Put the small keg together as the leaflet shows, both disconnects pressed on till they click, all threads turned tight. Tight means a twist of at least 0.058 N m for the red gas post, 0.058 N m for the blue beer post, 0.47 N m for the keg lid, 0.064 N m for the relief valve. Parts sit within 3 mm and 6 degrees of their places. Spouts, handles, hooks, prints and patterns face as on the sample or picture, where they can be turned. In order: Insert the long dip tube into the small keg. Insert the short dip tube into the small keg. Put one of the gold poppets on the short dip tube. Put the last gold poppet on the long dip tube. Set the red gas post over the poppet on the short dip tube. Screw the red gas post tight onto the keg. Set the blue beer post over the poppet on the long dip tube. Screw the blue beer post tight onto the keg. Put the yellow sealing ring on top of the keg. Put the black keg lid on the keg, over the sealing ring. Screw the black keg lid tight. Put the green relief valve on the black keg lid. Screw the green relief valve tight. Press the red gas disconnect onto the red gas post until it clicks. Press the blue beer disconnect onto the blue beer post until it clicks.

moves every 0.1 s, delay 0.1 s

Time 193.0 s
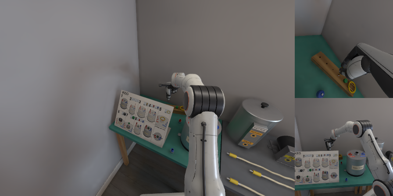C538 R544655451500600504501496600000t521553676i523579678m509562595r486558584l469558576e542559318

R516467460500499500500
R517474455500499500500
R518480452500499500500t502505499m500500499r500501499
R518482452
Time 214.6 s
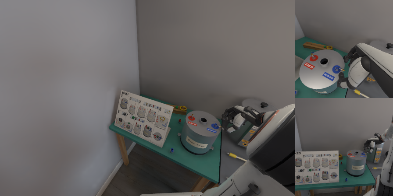C538 R608639364460590517538500592027t522530659i524593656m509562606r486557594l470556585e548539269

Ri501496500
Rt501507499
Rt500502500
Rt500501500
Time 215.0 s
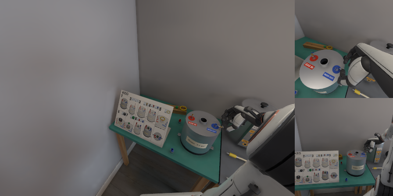C538 R608639364460590517538500592013t524542655i525589657m509561606r486557594l470556585e548539269

Rt500502500
Rt500501500
Rt500502499i500497499m500500498r500500498l501500498
Rt500503500i499499500m500501500r500500499l501500500
Rt500502499i500498499m500500499l501500500
Rt500502500i500501500m500500501r500500501l500500501
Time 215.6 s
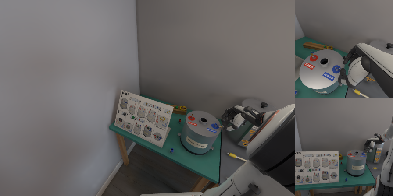C538 R608639364460590517538499592009t524545654i525587656m509562605r486557593l470556584e548539269

hold
hold
R499507500
R498513500
R498516500
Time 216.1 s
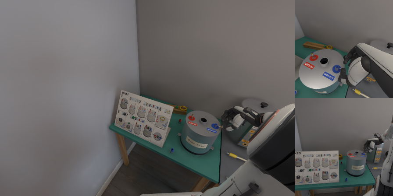C538 R607642364460590517538500593008t524546654i525588656m509562605r486557594l470556585e549540270

R499514500
R499509499
hold
R500499500501500499500
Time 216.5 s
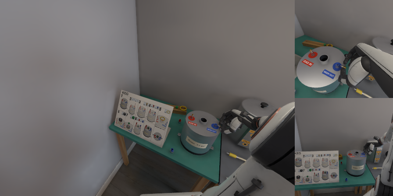C538 R607646364460590517538500592008t524546654i525588656m509562605r486557594l470556585e551540271

hold
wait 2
R499500499
R499502499
hold
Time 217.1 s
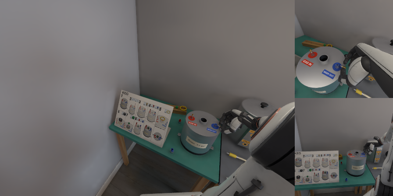C538 R607646364461590517538499593008t524546654i525588656m509562605r486557594l470556585e551540271

R500502500
R500503500
R499503500
R499499500
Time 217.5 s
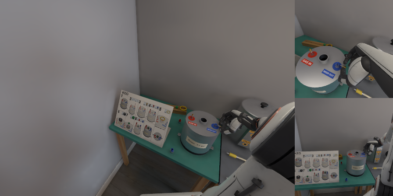C538 R607647365461590517538499593008t525546654i525588656m509562605r486557594l470556585e551540271

Rt500499501
Rt500499501
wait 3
Rt500505500i500496500
hold
